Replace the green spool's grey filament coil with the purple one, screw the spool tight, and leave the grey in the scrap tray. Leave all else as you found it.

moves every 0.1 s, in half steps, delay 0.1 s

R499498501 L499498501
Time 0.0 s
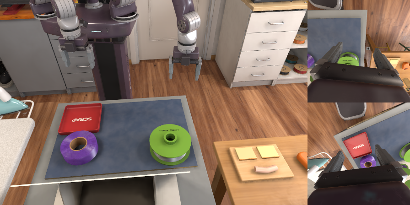C542 R425628447499600500599501489094e399517484 L530640441500600500599500489094e503526471

B500504502
B500514508
B499526515
B499538522
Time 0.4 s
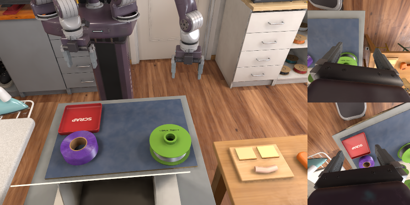C542 R431628447500600500600500492094e407517482 L537639443500600501600500491094e511526472

B498547527
B498553531
B498555532
B498553531
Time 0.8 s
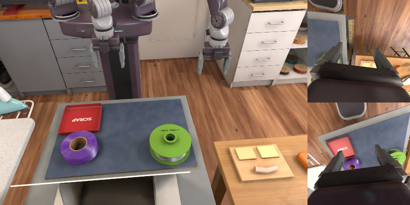C542 R464628447499600500600501501094e434517480 L569640452499600500600501500094e539526480

B498548528
R492498503 B498541524
B499530518
B500518510
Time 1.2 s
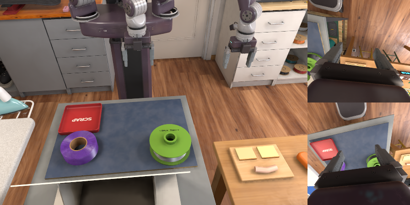C542 R489628450499600500600501508094e456517480 L593640463499600500600501508094e560526488

hold
hold
hold
hold
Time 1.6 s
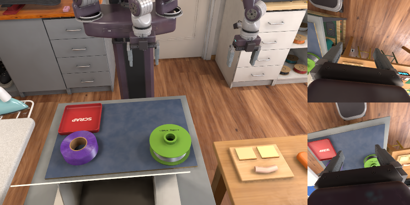C542 R489628449499600500600500509094e458517480 L594639463500600501600500508094e562526488

hold
hold
hold
hold
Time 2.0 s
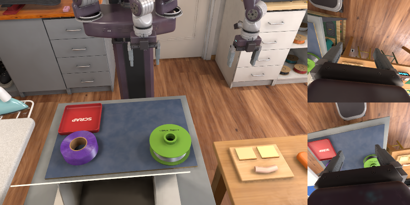C542 R490628450499600500600501509094e458517480 L595640463499600500600501508094e562526488

hold
hold
R500502503 L499502501
R499512501e500516500 L499512501e501516499
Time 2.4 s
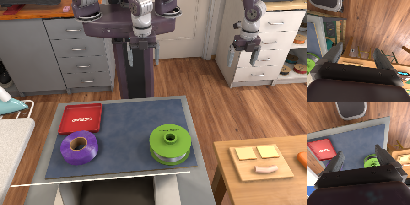C542 R490629450499600500600501509094e458517480 L594640463500600500600500508094e562526488

R499528501e500532500 L499528501e500532500
R496542502e501542499 L497540503e501544499
R496548502e504544496 L499546501e504546498
R499544501e503544497 L499544501e504546498
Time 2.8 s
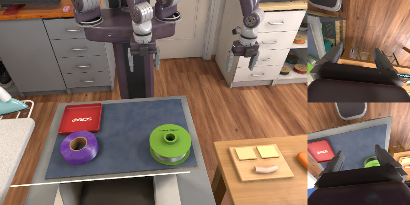C542 R490636450499600500600501509094e458523480 L595648463499600500600500508094e563532488

R499536501e499540501 L497536503e500540500
R497526503e496534504 L497524503e496532504
hold
hold
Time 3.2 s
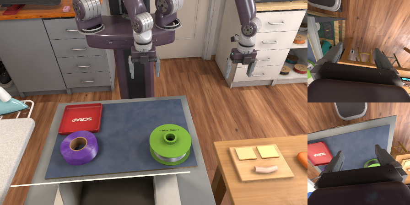C542 R490643450499600500600501509094e458532480 L595655463499600500600501508094e562541488

hold
L499502501
hold
R496500499500498500500 L494498497500502500474
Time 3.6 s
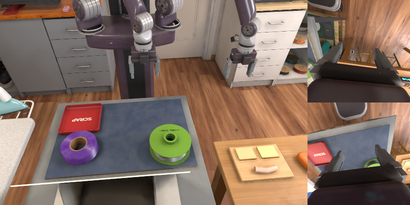C542 R490643449499600500600501509094e458532480 L595655463499600500600501508094e562541488

R491500489497492500500 L481496488500514500500
R484502476496484499500 L470496474500528500500
R479504467496476499500 L455496460500544500500
R476506458493472499500 L442496448500556500500
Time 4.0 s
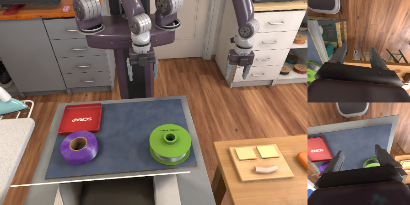C542 R487644445500600498598501520094e457533478 L588655458500600501599501487068e559541485

R473508453491468497500 L433494437499564499500
R472508448491466497500 L429494433499570499500
R469506443491462497500 L424494431499574501500
R467506439490460496500 L426496430500574503500
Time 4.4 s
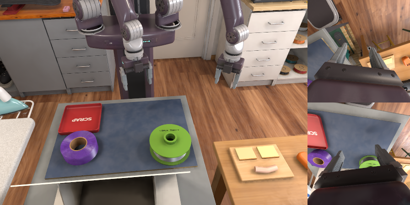C542 R482646434503600494591500542094e454534474 L575654445501600501583500444068e552540479

R467508439491458495500 L426496430499572501500
R469508440491458495500 L426494430499572501500
R469506440491460495500 L424494431499572501500
R469508440493460493500 L424494431499572501500
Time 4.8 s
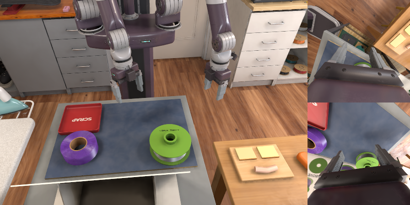C542 R474648419510599490570500572094e447538465 L557653428501600501534501406068e539542468

R467508439493458493500 L426494430499574501500
R469508440493458493500 L427494429497574500500
R469506443494460492500 L426496430499572501500
R469506446494460492500 L426494430499572501500
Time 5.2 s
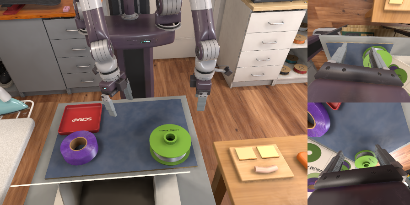C542 R467650405519598491543499590094e441544457 L540653412501600501478501402068e530547461

R472508448494462492500 L426494430499572501500
R475506451496464493500 L427496431499574501500
R476504458497468494500 L427498431499574501500
R481504465497474494500 L432502436499574501500
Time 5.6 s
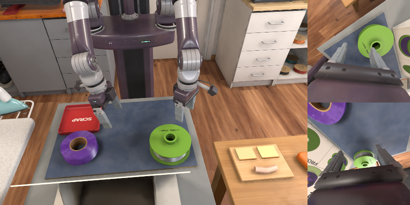C542 R462652395526596495519500598094e436550451 L526652399501600501435501424068e523553455

R485504472498480496500 L445512448499572501500
R488502481498484496500 L459522462497566503500
R491500486498490496500 L477526478497552503500
R494498489499492499500 L490524490497536500500
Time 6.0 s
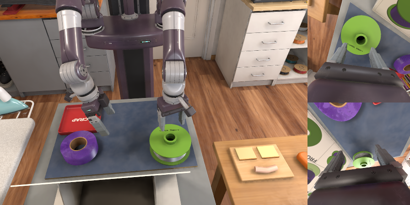C542 R459653389531595499504500600094e432557445 L514656388500600501404500471068e516565448

R496500496500494500500 L497514497497520500500
R497500497500496500500 L500506503499508501500
L500502503500502500500
hold
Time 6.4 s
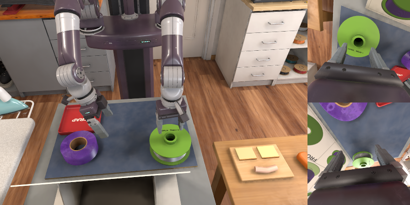C542 R458654388531595501500499600094e432559444 L514659387500600500402500481068e515567448

hold
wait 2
L502496504
R500496503
L502496504
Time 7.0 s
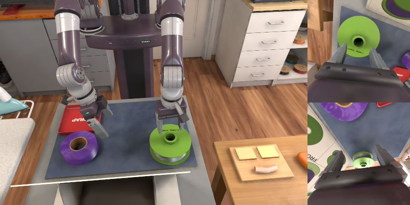C542 R458653388531595500500500600094e432559444 L514659387500600500402500480068e515567448

hold
R500498503
hold
L500504503
L500520500
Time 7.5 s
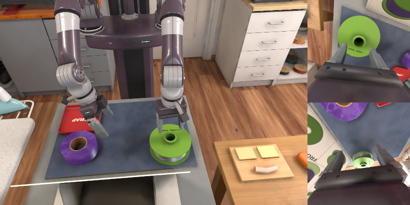C542 R458653388531595500500500600094e432559444 L514659388500600500402500480068e516567448

L501536499
L503544497
L501542499
L500534500
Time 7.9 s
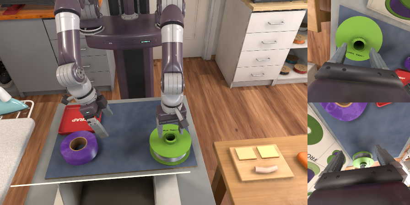C542 R458653388531595500500500600094e432559444 L515666387500600501402500480068e516573446

L500524503
L500512503
L500504503
hold
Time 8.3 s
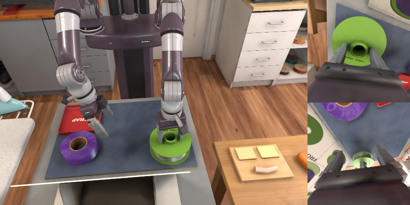C542 R458653388531595500500500600094e432558445 L515672387500600500402500480068e516577445

hold
L499498501500500500460
L500498503500500500460
L501496501499500501460
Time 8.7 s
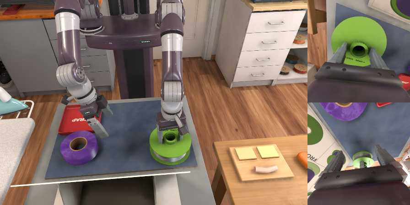C542 R458653388531595500500500600094e432559444 L515672387500600501402500480063e516577445

L501496501500500500490
L500498503500500500490
L500500503497500500490
L500504503
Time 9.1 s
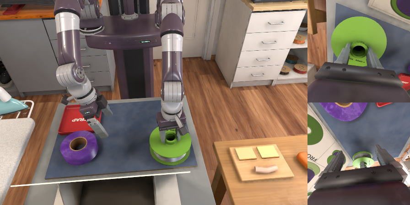C542 R458653388531595500500500600094e432558445 L515672387500600500402500480049e516577445

L500506503500472500500
L500506503501426501500
L500506503501398501500
L500506503500390500500
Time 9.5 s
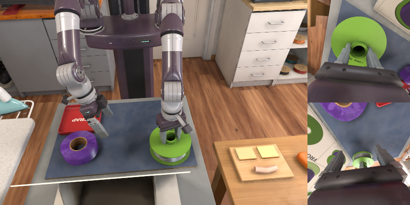C542 R458653388531595500500500600094e432559444 L515672387500600500410500456048e516578445

L500506503500392500500
L500506503499392501500
L500506503499392501500
L500506503499392501500
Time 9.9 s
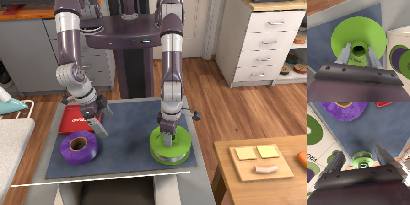C542 R458653388531595500500500600094e432559444 L514672386500600500483500401048e516578445

L500506503499392501500
L500506503499392501500
L500506503499392501500
L500506503500392500500
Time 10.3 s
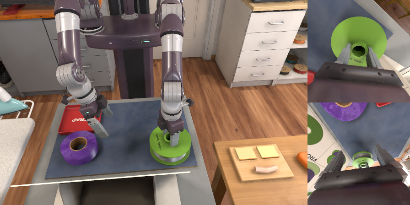C542 R458653388531595500500500600094e432559444 L514672386500600500562500422048e516578445

L500506503500392500500
L500506503500392500500
L502506504500392500500
L502506504500394500500
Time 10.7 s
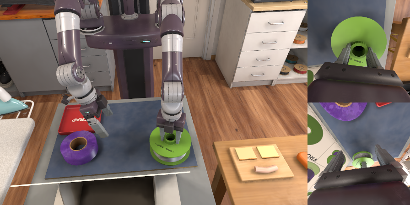C542 R458653388531595500500500600094e432559444 L515672386500600500600500494048e516579445

L502506504499394501500
L502506504499392501500
L500506503500392500500
L499506504500392500500
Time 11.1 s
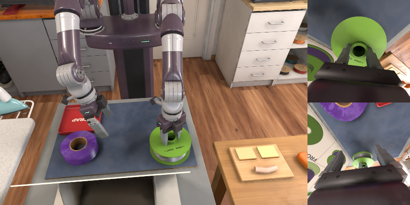C542 R458653388531595500500500600094e432559444 L515672386500600500572500569048e516578445

L499506504499392501500
L499506504499392501500
L499506504499392501500
L499506504499392501500
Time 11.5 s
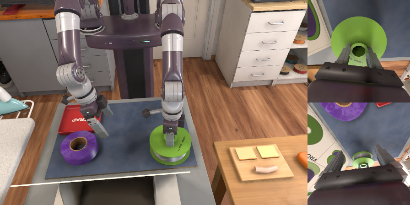C542 R458653388531595500500500600094e432559444 L515672386500600500497500600048e516578445

L499506504499394501500
L499506504499394501500
L499506504500392500500
L500506503500392500500
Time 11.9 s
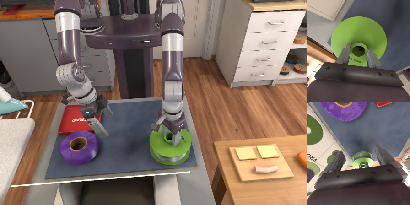C542 R458653388531595500500500600094e432559444 L515672387500600500424500565048e516578445

L500502503500420500500
L500498503500466500520
L500498503500492500500
hold
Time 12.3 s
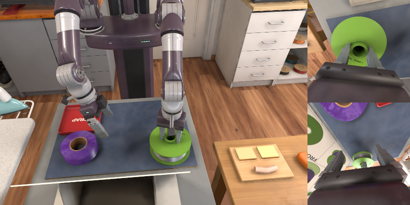C542 R458653388531595500500500600094e432559444 L515672386500600500403500524068e516577445

L499496504499530499500
L499494504499574499500
L499494501500600500500
L500496500500608500500
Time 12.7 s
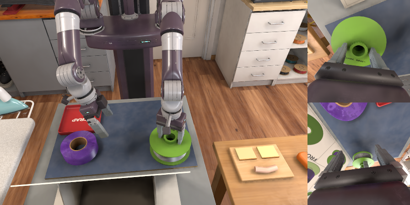C542 R458653388531595500500500600094e432558445 L515671387501600500418501558068e516577446

L501496501500608500500
L500498503500608500500
L500498503500608500500
L500498503500606500500
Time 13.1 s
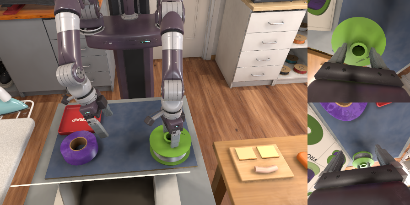C542 R458653388531595500500500600094e432558444 L515671387500600500489500599068e516576446

L500498503500606500500
L500498503501608499500
L500498503501608499500
L499498501500608500500
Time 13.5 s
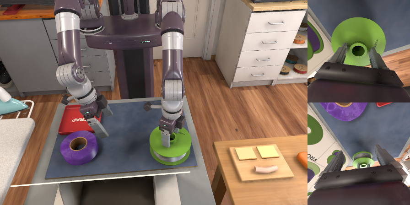C542 R458653388531595500500500600094e432559444 L515671387500600500566500575068e516577446

L500498503500608500500
L500498503500606500500
L500498503500606500500
L500498503500608500500
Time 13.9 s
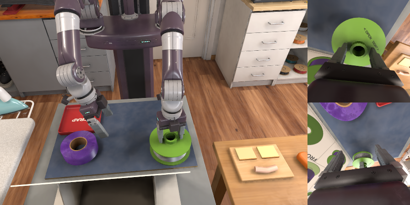C542 R458653388531595500500500600094e432559444 L515671386500600500600500502068e516577446

L500498503500608500500
L500498503499606499500
L500498503499606499500
L499498501501608499500
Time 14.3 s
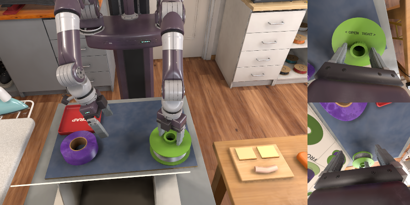C542 R458653388531595500500500600094e432559444 L515671387500600500568500427068e516576446

L500498500501608499500
L500500503500608500500
L500502503500608500500
L500502503499606499500
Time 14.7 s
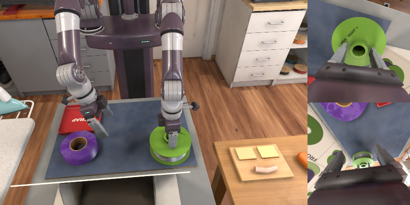C542 R458653388531595500500500600094e432559444 L515671386500600501491501400068e516577445

L500500503499578499500
L500498503500534500500
hold
hold
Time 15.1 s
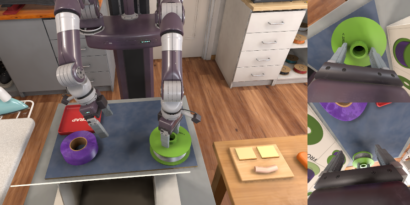C542 R458653388531595500500500600094e432559444 L515672386500600500448500415068e516577445

L501498501499498501460
L500498503500500500460
L500498503500500500460
L500498503500500500490
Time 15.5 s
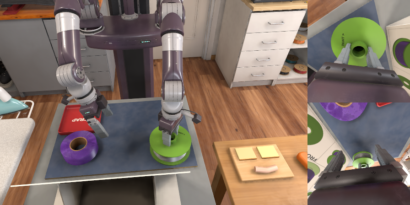C542 R458653388531595500500500600094e432559444 L515672386500600500448500415049e516577445

L500498503500490500490
L500500503500448500490
L500502503500410500500
R500498503 L500502503500396500500
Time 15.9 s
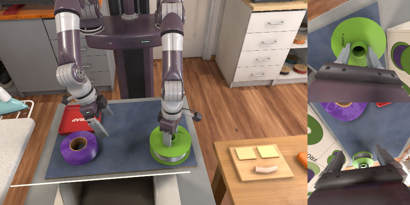C542 R458653388531595500500500600094e432558444 L515672386500600500473500404049e516578445

L500504503500394500500
L500504503499394501500
L500504503499392501500
L500504503500392500500
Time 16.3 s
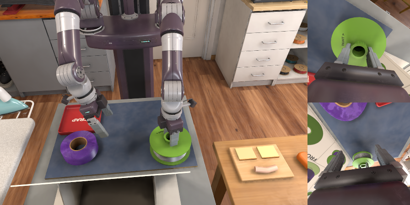C542 R458653388531595500500500600094e432559444 L515671386500600500544500410049e516578445

L500504503500394500500
L500504503500392500500
L500504503499392501500
L500504503499394501500
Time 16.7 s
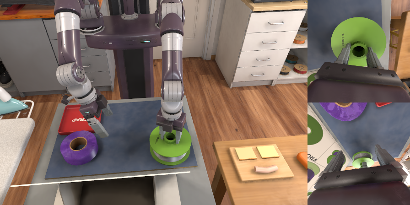C542 R458653388531595500500500600094e432559444 L515671386500600500599500483049e516578445

L500504503500394500500
L500504503500392503500
L500504503499394501500
L500504503499394501500
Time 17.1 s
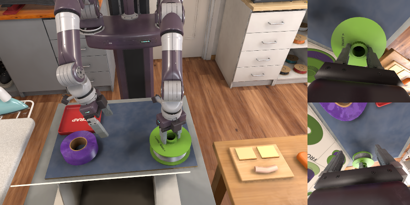C542 R458653388531595500500500600094e432559444 L515671386501600500585500553049e516578445

L500504503499392501500
L500504503499392501500
L500504503499394501500
L500504503499394501500
